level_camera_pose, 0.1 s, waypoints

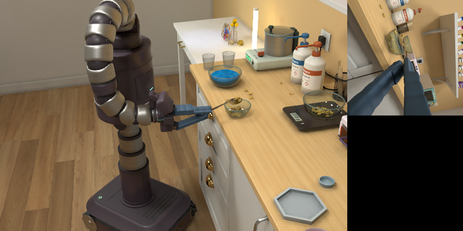R 90 776 1370, 100 3 9, 4 -99 -14, 3. Camera 831, -3 50 87, 100 5 0
R522694592600503509504401486003

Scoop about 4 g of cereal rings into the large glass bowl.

R523693592600500508502401488000
